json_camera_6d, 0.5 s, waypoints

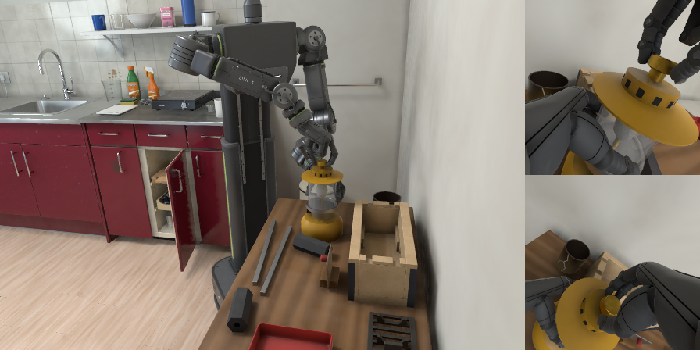R 159 -38 1155, 3 93 37, 91 13 -39, 27, tips 12 23 104, 21 62 106, 4 63 105, -8 34 48, -18 35 43. L 172 54 1198, -29 75 -59, -93 -8 35, 74, tips 13 3 105, 18 -85 106, 4 -83 106, -10 -79 102, -23 -79 90. Base. Camera 624, -5 -93 -37
{"right": {"position": [0.159, -0.038, 1.155], "rotation": [0.405, -0.352, 0.844, 0.914, 0.126, -0.386], "gripper": 0.027, "thumb": [0.012, 0.023, 0.104], "index": [0.021, 0.062, 0.106], "middle": [0.004, 0.063, 0.105], "ring": [-0.008, 0.034, 0.048], "little": [-0.018, 0.035, 0.043]}, "left": {"position": [0.172, 0.054, 1.198], "rotation": [-0.215, -0.652, -0.727, -0.934, -0.080, 0.349], "gripper": 0.074, "thumb": [0.013, 0.003, 0.105], "index": [0.018, -0.085, 0.106], "middle": [0.004, -0.083, 0.106], "ring": [-0.010, -0.079, 0.102], "little": [-0.023, -0.079, 0.090]}, "base": [0.000, 0.000, 0.000]}

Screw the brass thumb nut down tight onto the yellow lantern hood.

{"right": {"position": [0.160, -0.037, 1.151], "rotation": [-0.540, -0.288, 0.791, 0.840, -0.233, 0.490], "gripper": 0.020, "thumb": [0.012, 0.025, 0.105], "index": [0.020, 0.058, 0.106], "middle": [0.005, 0.058, 0.105], "ring": [-0.008, 0.034, 0.055], "little": [-0.017, 0.033, 0.050]}, "left": {"position": [0.173, 0.057, 1.199], "rotation": [-0.214, -0.650, -0.729, -0.934, -0.082, 0.347], "gripper": 0.059, "thumb": [0.008, -0.014, 0.105], "index": [0.017, -0.081, 0.107], "middle": [0.004, -0.076, 0.105], "ring": [-0.011, -0.077, 0.103], "little": [-0.024, -0.081, 0.089]}, "base": [0.000, 0.000, 0.000]}
